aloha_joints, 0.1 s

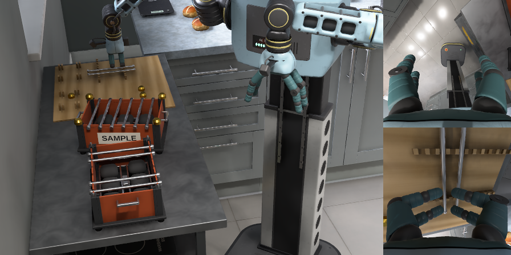R joints 63 134 -114 87 -78 49 -91, -32 -707 48, -16 -14 -98, -75 -63 21, 12, tips 19 -14 109, 19 14 109, -19 14 109, -19 -14 109. L joints 111 40 -88 111 -69 98 -17, 396 108 296, 0 0 -100, 0 -100 0, 112, tips 19 66 131, 19 -66 131, -19 -66 131, -19 66 131. Torso joints 793. Base. Camera 1554 549 960, -74 -44 -51, -49 87 -4
[1.937, 0.692, -1.540, 1.937, -1.208, 1.712, -0.294, 1.00, 0.019, 0.066, 0.131, 0.019, -0.066, 0.131, -0.019, -0.066, 0.131, -0.019, 0.066, 0.131, 1.092, 2.340, -1.988, 1.514, -1.369, 0.847, -1.595, 0.11, 0.019, -0.014, 0.109, 0.019, 0.014, 0.109, -0.019, 0.014, 0.109, -0.019, -0.014, 0.109, 0.793, 0.000, 0.000, 0.000]

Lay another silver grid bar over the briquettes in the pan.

[1.937, 0.692, -1.540, 1.937, -1.209, 1.712, -0.295, 1.00, 0.019, 0.066, 0.131, 0.019, -0.066, 0.131, -0.019, -0.066, 0.131, -0.019, 0.066, 0.131, 1.098, 2.330, -2.000, 1.501, -1.373, 0.838, -1.595, 0.11, 0.019, -0.014, 0.108, 0.019, 0.014, 0.109, -0.019, 0.014, 0.109, -0.019, -0.014, 0.109, 0.793, 0.000, 0.000, 0.000]
